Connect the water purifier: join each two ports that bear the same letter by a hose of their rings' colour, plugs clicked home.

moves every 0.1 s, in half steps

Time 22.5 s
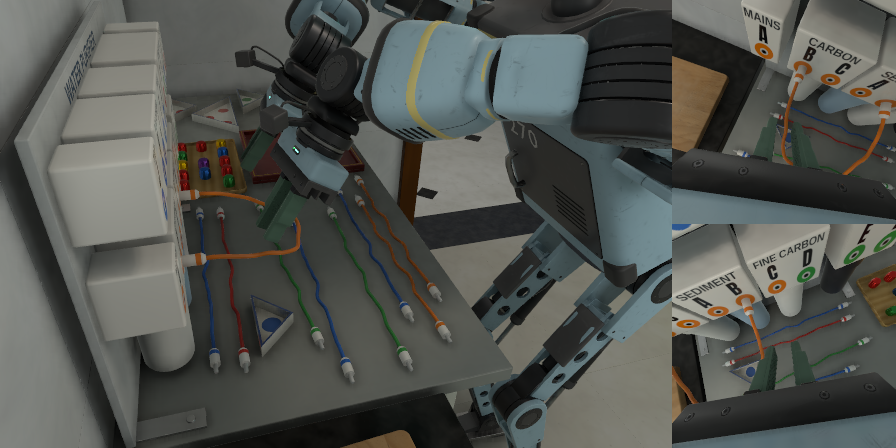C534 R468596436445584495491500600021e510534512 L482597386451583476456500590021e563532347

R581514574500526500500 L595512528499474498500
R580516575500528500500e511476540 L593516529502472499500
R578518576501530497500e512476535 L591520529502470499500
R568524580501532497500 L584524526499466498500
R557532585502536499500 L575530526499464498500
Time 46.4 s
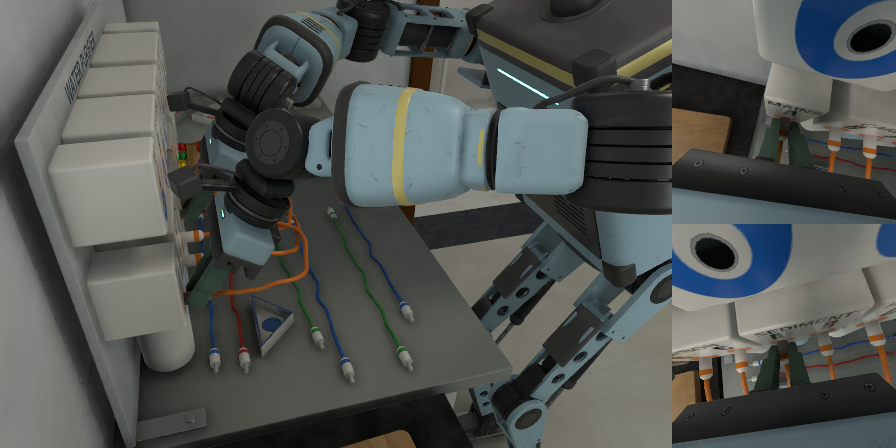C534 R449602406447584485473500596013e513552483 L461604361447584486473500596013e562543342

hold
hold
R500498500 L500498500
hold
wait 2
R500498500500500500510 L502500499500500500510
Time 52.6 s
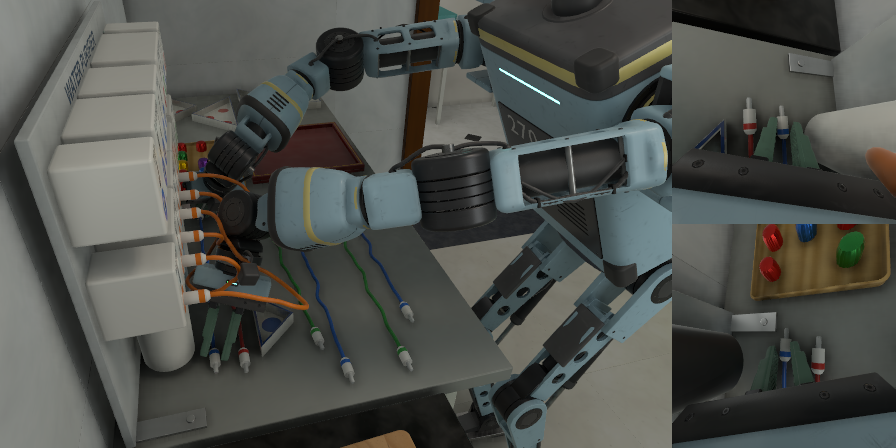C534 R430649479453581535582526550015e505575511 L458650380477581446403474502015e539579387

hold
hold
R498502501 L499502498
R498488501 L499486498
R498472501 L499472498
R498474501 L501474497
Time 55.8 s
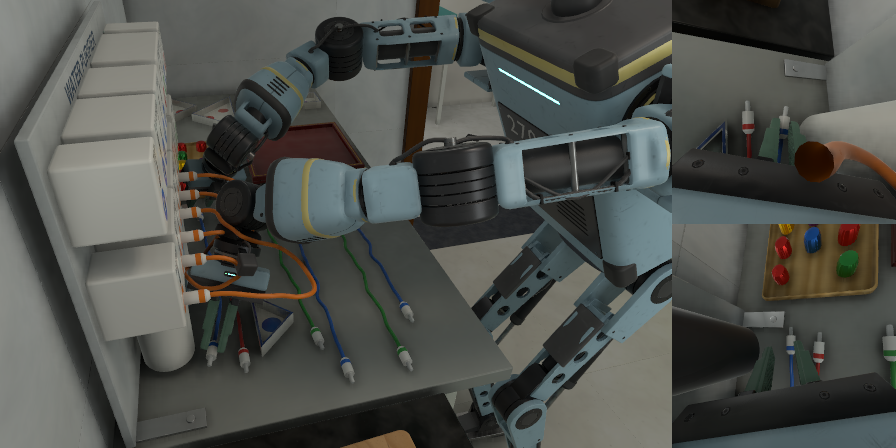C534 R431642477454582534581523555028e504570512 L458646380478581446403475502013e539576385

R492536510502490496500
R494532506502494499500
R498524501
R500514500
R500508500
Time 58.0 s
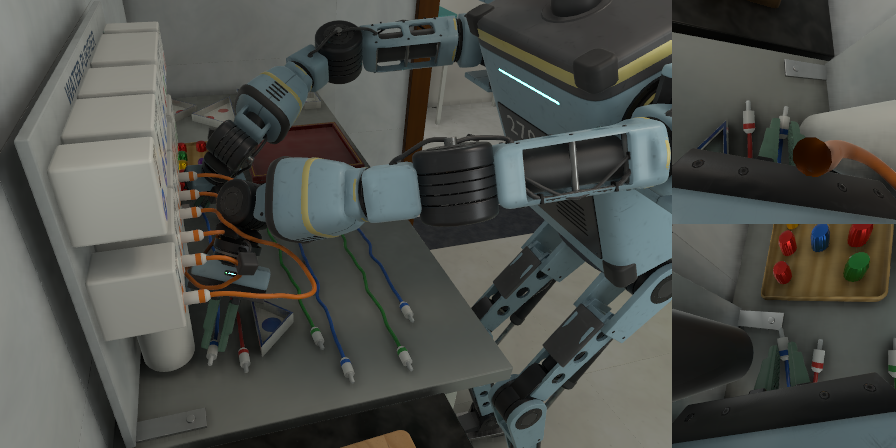C534 R431644478454582534578520559013e504571514 L458645380478581446403475502013e539574383

R546468514 L548464513
R573486519499500498500e501464558 L573484519
R579494522 L584492521e515458444
R578496523500500500500 L582496522
R565496518 L568498519
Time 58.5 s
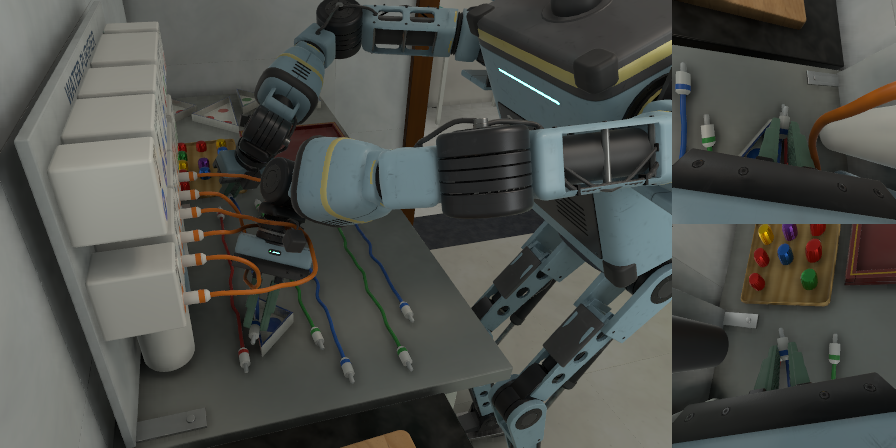C534 R448639483453582533578521559013e504563529 L476639385477581446403474502013e542563369

R549498514 L551498513
R527498509 L531500509
R511500503
hold
hold
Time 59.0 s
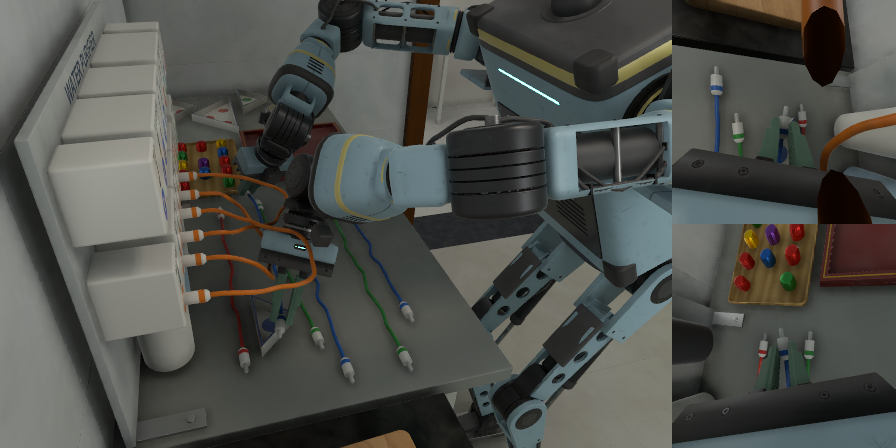C534 R455639485453582533578520559013e505561533 L483639387478581446403475502013e543561366

hold
R503500501 L504498500
R525496499502492499500 L524496504499508498500
R550492497501482497500 L546492509498518497500
R577488495502474496500 L571488515498528497500
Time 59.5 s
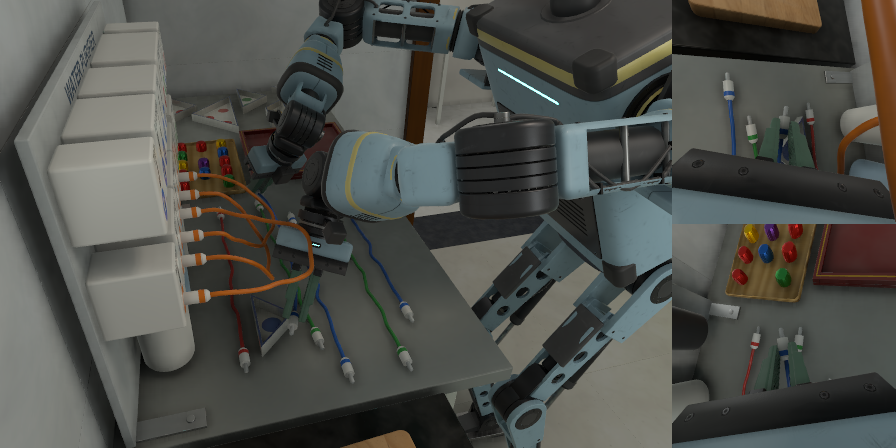C534 R463638485452583529573519566013e506560536 L490638388474581448403476511013e545559362

R592484493505472497500 L585484520499532494500
R596476488505470497500 L588480521497534492500
R591470484504468495500e508470516 L581472520497534492500
R577454476504468495500e507460500 L568454514497534492500e524450474
R561436465505470497500 L550436509497532492500
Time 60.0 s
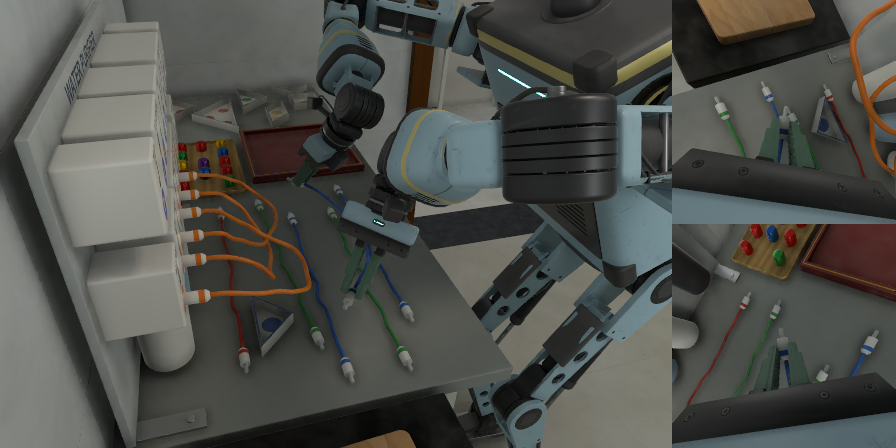C534 R485630481448583519553515584013e508553541 L509630393464582456410481539013e552549353

R538418455505472497500 L526420500496528493500
R518412453505476497500 L506412494497524495500
R503408451503480498500 L492408491498522497500
R494408449503480498500 L486410490498522497500
R486412447503478498500 L477412489497524495500
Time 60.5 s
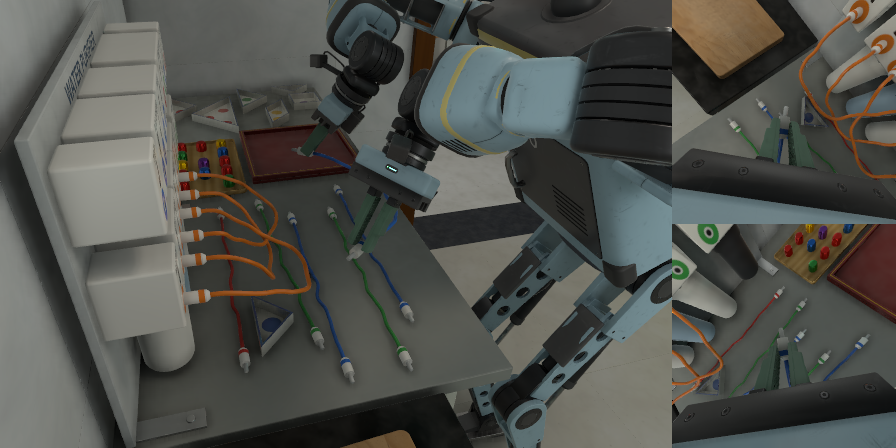C534 R489607469446584510533510594013e510539537 L511607392458583463421486560013e563535345

R479416443504478500500e511454472 L467414488497524495500e535462485
R468422437504476500500 L456422485495526496500e530468488
R461428433504472500500 L447430486495530496500e521482492
R455436431504472500500 L439436486495530496500e513490494
R450440430504472500500 L435440486495530496500e507490500
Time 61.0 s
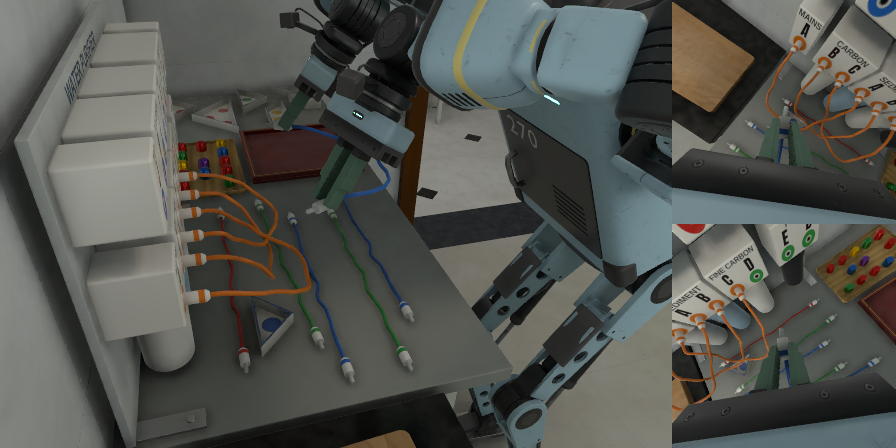C534 R481586451446584501510505599013e512530527 L498587388453584472438492578013e570528342

R448442427503470501500 L433440487494532499500
R449444428503470501500 L434442489494534499500
R450442427506468501500 L434442489493534497500
R451444429506470501500 L436446488492532498500
R447460437504476502500 L433460487494526499500
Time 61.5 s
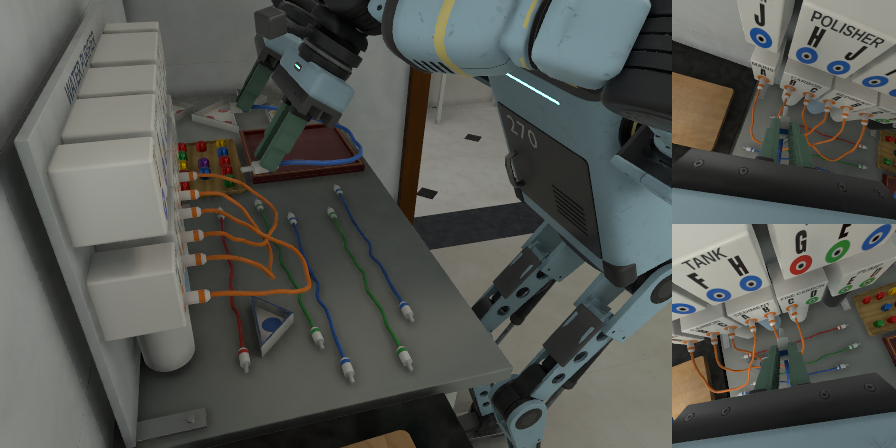C534 R466569430448584488480501598013e513529513 L479570384448584483467498594013e568527345

R441476450502482503500 L433476487497520499500
R443496469501490502500 L440496487498510501500
R452508483 L451506490498504501500
R466510491 L466510491
R478508495 L480506494
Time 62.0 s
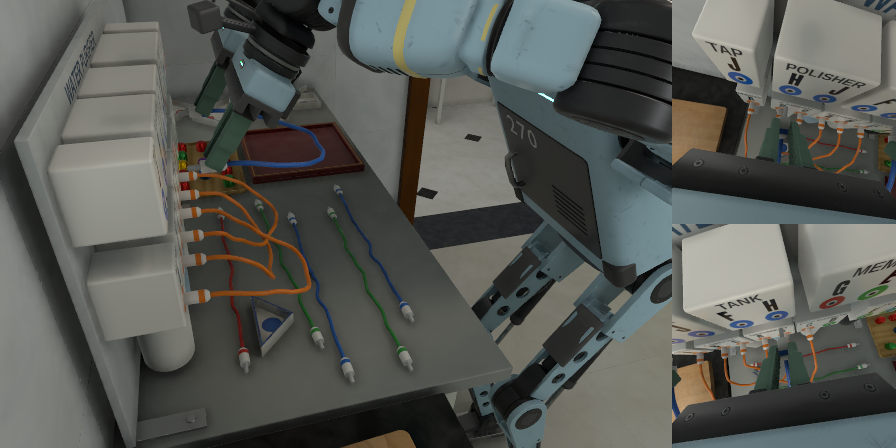C534 R453569423448584486474500596013e512533501 L465570381448584486473500596013e561530350

R486504497 L488504496
L493502500
R497502499
L500500500
R500500500
hold
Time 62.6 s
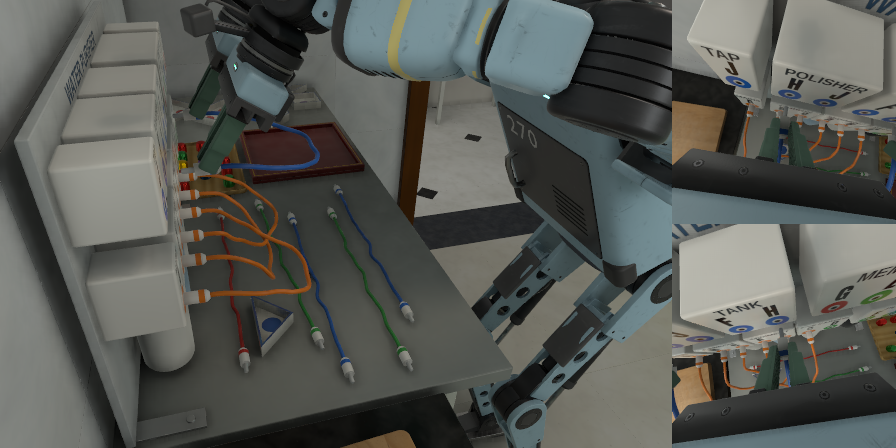C534 R452570422448584486474500596013e512534500 L464570381447584486473500596013e560531351

hold
hold
L493498497
L488498496501500497500
L486500497
L486500497501500497500
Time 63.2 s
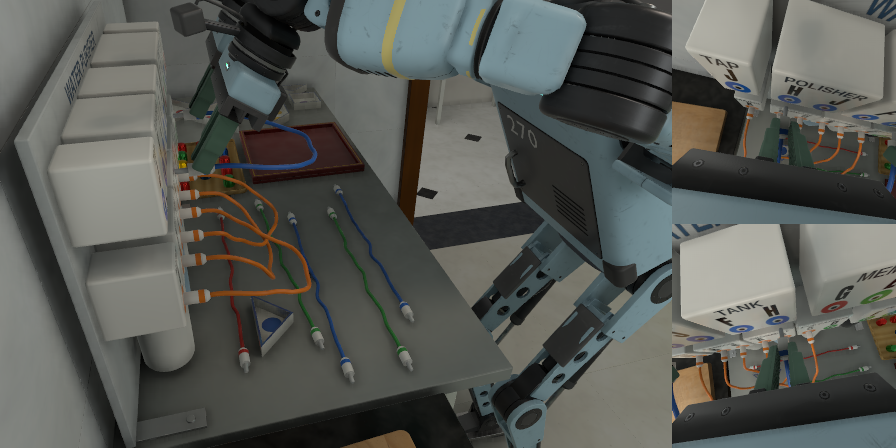C534 R452570422448584486474500596013e512534500 L462570380449585486473500596013e559532352

L489498497
L489500497
L489500497
L488500496
L486500497
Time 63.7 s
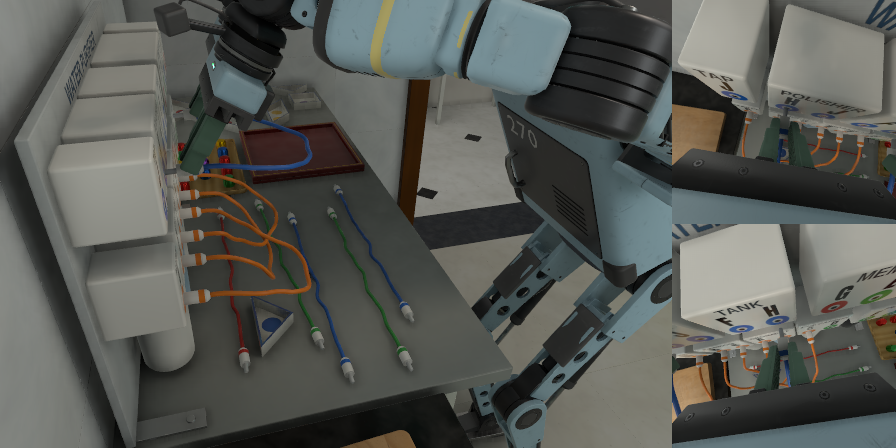C534 R452570422448584486474500596013e512534500 L459570379449585487474500596013e557532355

L484500493
hold
L491500494
hold
hold
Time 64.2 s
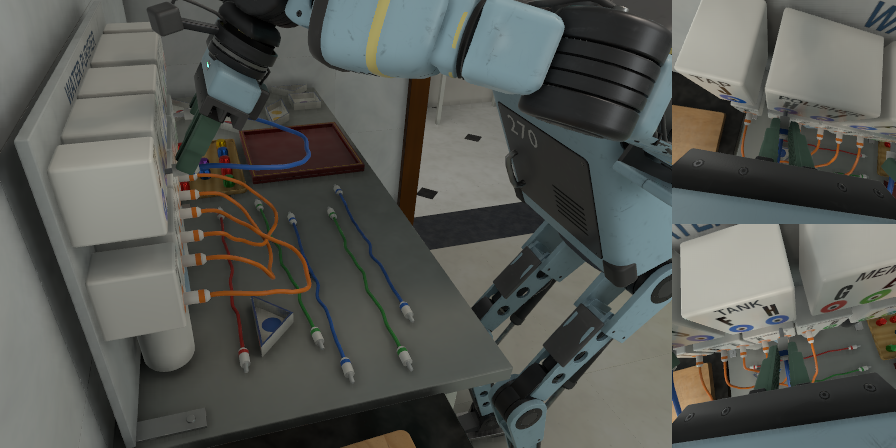C534 R452570422448584486474500596013e512534500 L458570379450586487474500597013e556533356

hold
L496500498
L500500500500500500510
L500500500500500500507
hold
hold
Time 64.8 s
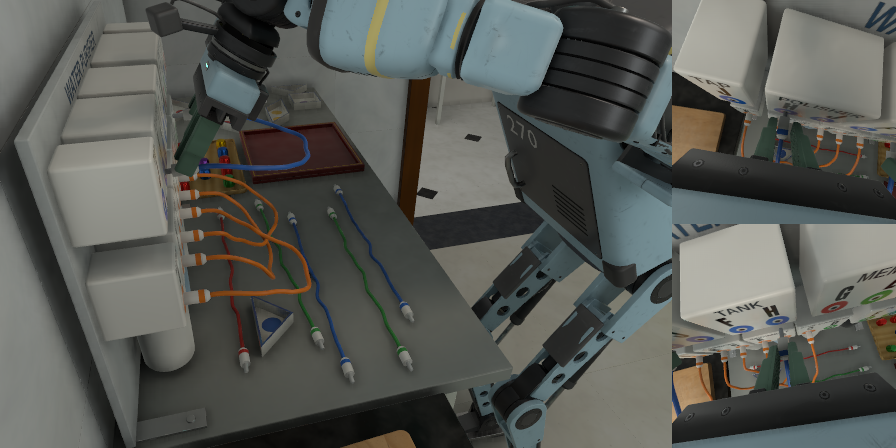C534 R452570422448584486474500596013e512534500 L458570379450585487474500596020e556533356

hold
L501502497499500506500
L499506498497500511500e512494485
L499508498496500517500
L499508498495500519500
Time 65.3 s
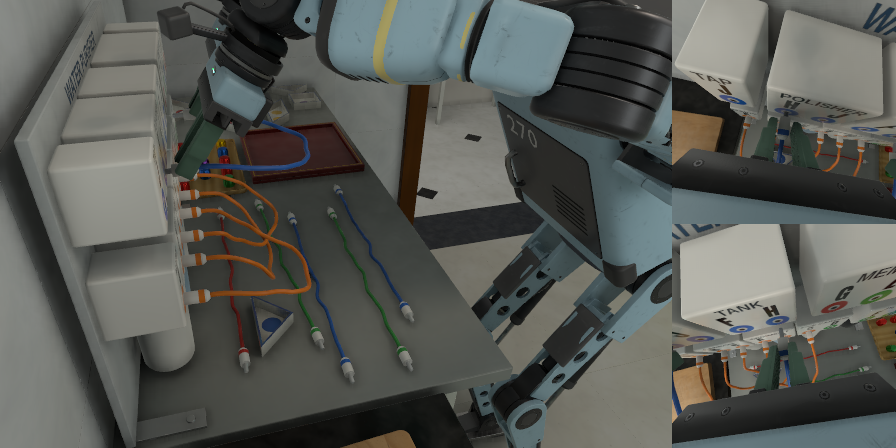C534 R452570422448584486474500596013e512534500 L458571379444581485474500596020e558532353

L499508498497500514500
L500504500498500508500
hold
hold
hold
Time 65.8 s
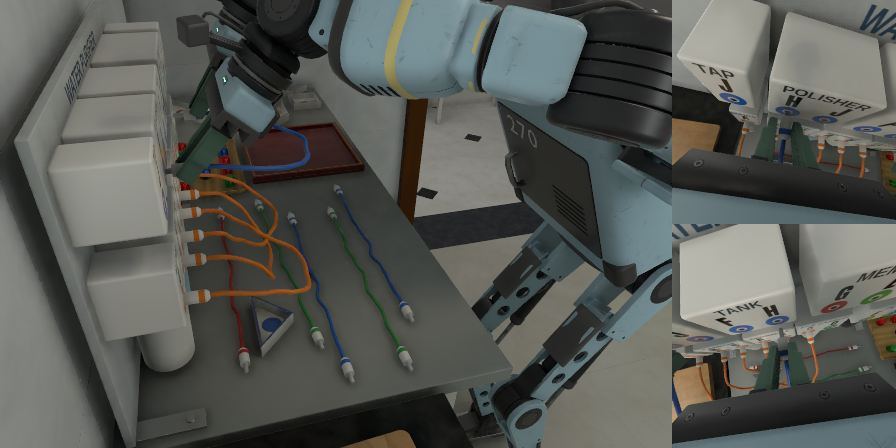C534 R452570422448584486474500596013e512534500 L458572379438576483474500596020e560532350

L499500498502498492500
L497498499503498486500
L498496501504500483500
L499498503505502485500
L500498500504500491500
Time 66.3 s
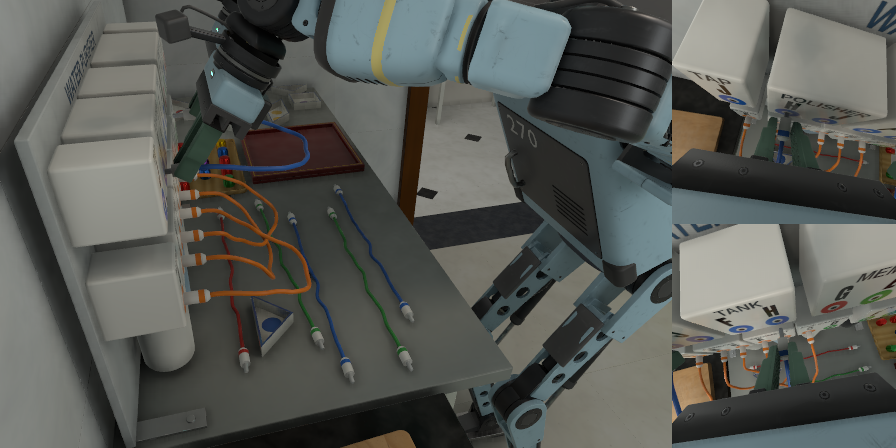C534 R452570422448584486474500596013e512534500 L457571379446583486473499596020e557533354

hold
hold
L500500500498500501480
hold
L500500500500500500500
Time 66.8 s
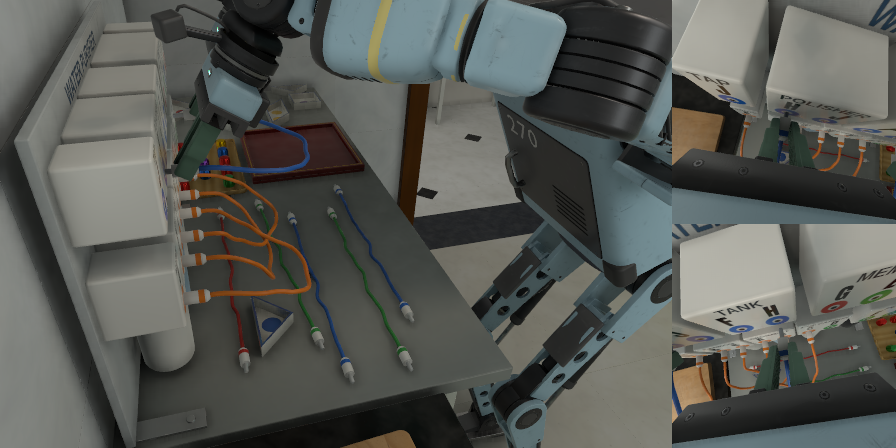C534 R452570422448584486474500596013e512534500 L457571379448584485473500596013e556532355

hold
hold
hold
R496498498500498500500
R492496495500496500500
R490496495
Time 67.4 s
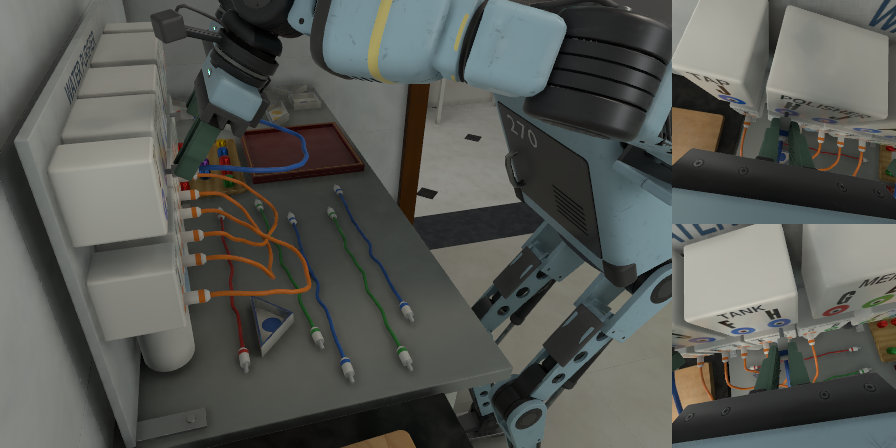C534 R451569422448584485472500596013e512534499 L457571379448584486473500596013e556533355

R485500495 L499500498
R478502495 L492500495
R475502494 L483502492
R471506495 L475506487
R462510495 L469510484499500503500
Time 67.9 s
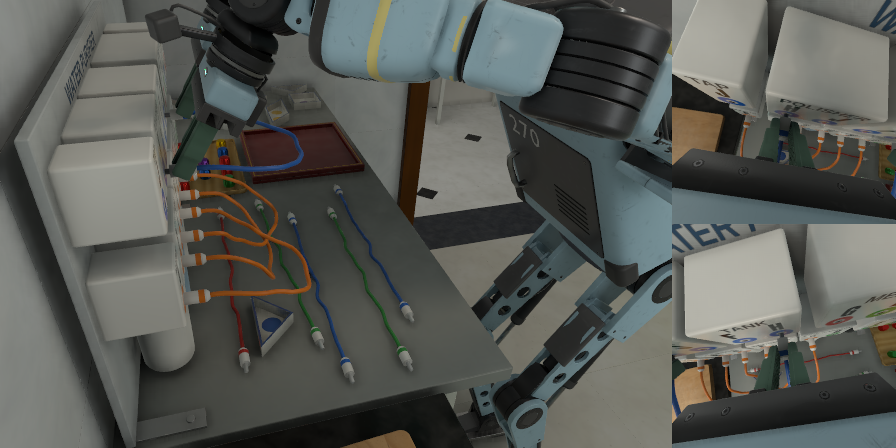C534 R447569421449585485472500596013e513536494 L457571379449585487474499596013e555534356

R457514496 L461512479
R450518496499500506500 L456516478499498506500
R447518495 L455516476
hold
R467512497 L473512484
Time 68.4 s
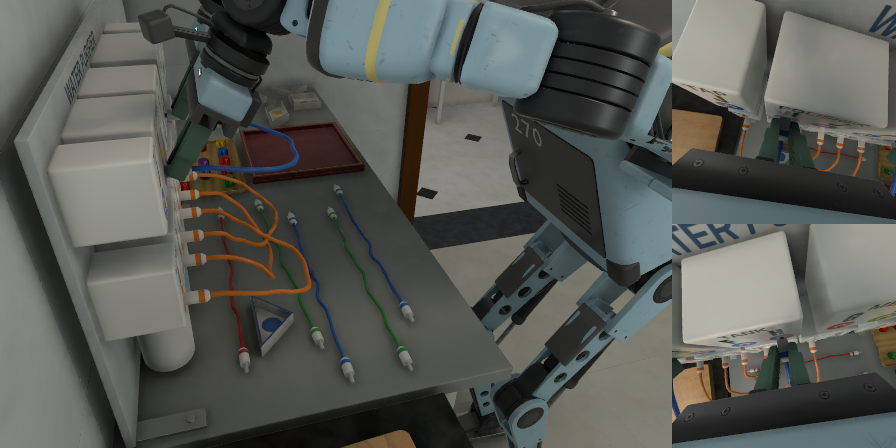C534 R446569421450585485471500596013e514538490 L456571378449585487474499597013e553535358

R483506499499502506500 L486508490498498504500
R496502500 L497504495
R506498501 L504500500
R507498500 L504498500
L504498500
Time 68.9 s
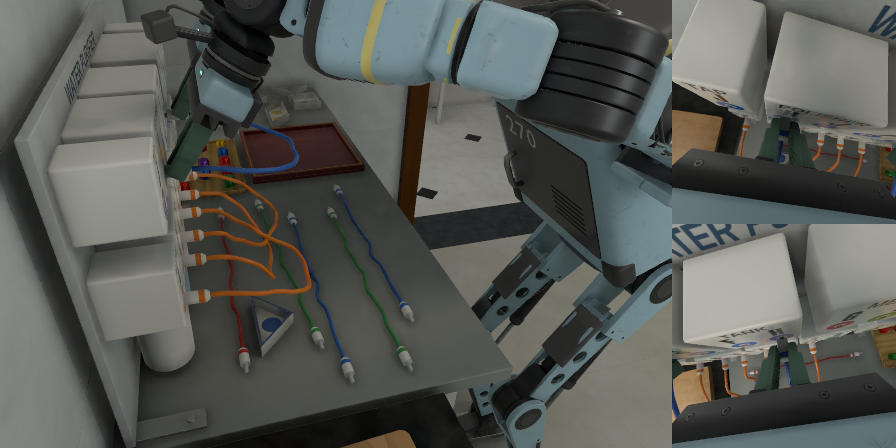C534 R446569421448584485472500596013e513536495 L456571378448584486474499596013e555533355

hold
hold
R503498501
R500500500500500500510
R500500500500500500507
hold
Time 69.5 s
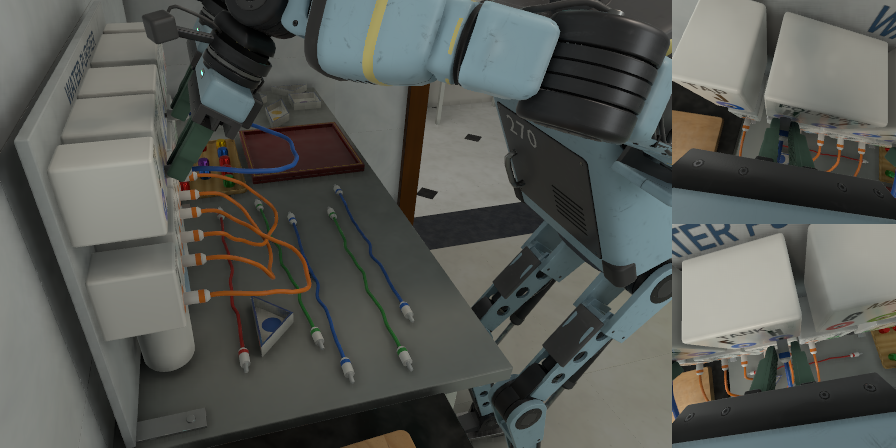C534 R446569421448584485472500596020e513536495 L456571378447584486474499596013e556533355

L507498500
hold
R500500500499500506500
R499504498498502508500
R500504500498502508500
R502502499499502506500
